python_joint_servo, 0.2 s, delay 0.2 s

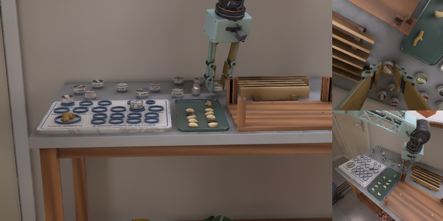R joints 61 79 28 19 70 93, 669 -933 49, 29 11 -95, -34 94 0, 37. Torso joints 165. Camera -1025 -741 472, 96 -1 -29, -2 -100 -1
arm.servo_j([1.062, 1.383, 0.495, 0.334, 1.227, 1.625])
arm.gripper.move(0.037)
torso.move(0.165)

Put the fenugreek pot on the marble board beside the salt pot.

arm.servo_j([1.059, 1.275, 0.670, 0.334, 1.176, 1.576])
arm.gripper.move(0.035)
